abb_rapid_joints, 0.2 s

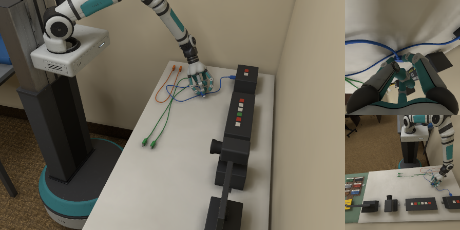R joints -40 62 85 118 -40 -56, 634 294 32, 49 -32 -81, 68 -44 59, 49, tips 0 28 100, 9 -2 146, 20 28 147, -20 28 147, -21 -14 149. Torso joints 757. Base. Camera 978 -991 1012, -28 70 -66, 93 37 0
MoveAbsJ [-39.7,62.2,84.6,118.0,-39.5,-55.6], vmax, fine, tool0;
g_MoveTo 48.8;
Set_thumb [0.0,27.9,100.4];
Set_index [9.3,-2.2,145.7];
Set_middle [20.3,28.0,146.5];
Set_ring [-20.4,28.0,146.7];
Set_little [-21.1,-14.0,148.9];
Set_torso [757.3];
Set_base [0.0,0.0,0.0];

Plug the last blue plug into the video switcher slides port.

MoveAbsJ [-40.1,63.4,82.3,121.1,-41.7,-60.7], vmax, fine, tool0;
Set_thumb [0.0,27.5,100.0];
Set_index [-1.6,-2.9,140.0];
Set_middle [19.8,27.8,146.0];
Set_ring [-20.3,27.8,146.7];
Set_little [-10.7,-11.0,144.6];
Set_base [0.1,0.0,0.0];
